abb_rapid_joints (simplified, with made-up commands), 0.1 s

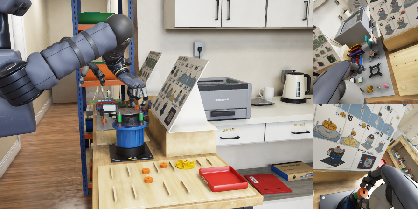R joints 118 8 -115 94 91 -98 136, 528 -57 192, 2 -3 -100, 53 -85 4, 19, tips 15 29 124, 24 62 125, 6 63 125, -10 40 61, -21 39 55. L joints 65 71 -41 126 70 -91 47, 471 305 240, 0 0 -100, -100 0 0, 96, tips 15 12 123, 21 -106 124, 4 -106 125, -13 -107 122, -28 -104 102. Torso joints 635. Base. Camera -62 -1149 446, 52 83 -20, 85 -53 -1
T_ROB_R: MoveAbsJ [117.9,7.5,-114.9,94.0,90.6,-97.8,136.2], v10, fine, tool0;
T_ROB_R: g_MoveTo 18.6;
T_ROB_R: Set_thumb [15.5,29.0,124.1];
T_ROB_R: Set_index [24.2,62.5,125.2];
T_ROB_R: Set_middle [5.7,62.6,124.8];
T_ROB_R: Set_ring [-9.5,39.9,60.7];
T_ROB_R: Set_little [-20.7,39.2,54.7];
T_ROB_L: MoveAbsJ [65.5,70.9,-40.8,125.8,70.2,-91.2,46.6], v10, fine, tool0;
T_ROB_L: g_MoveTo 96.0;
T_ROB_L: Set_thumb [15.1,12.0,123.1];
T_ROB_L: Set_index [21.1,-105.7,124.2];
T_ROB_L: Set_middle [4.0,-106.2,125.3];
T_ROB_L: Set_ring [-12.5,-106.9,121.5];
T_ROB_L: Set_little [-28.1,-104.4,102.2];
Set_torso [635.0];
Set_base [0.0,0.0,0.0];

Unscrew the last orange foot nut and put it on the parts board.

T_ROB_R: MoveAbsJ [120.0,15.7,-114.8,106.3,78.5,-85.0,118.0], v500, fine, tool0;
T_ROB_R: g_MoveTo 3.7;
T_ROB_R: Set_thumb [15.6,41.2,121.1];
T_ROB_R: Set_index [23.3,55.8,123.4];
T_ROB_R: Set_middle [5.7,57.9,123.0];
T_ROB_R: Set_ring [-9.6,40.0,58.6];
T_ROB_R: Set_little [-20.7,40.2,52.7];
T_ROB_L: MoveAbsJ [65.4,70.9,-40.9,125.9,70.1,-91.2,46.7], v10, fine, tool0;
Set_base [0.0,0.2,0.0];
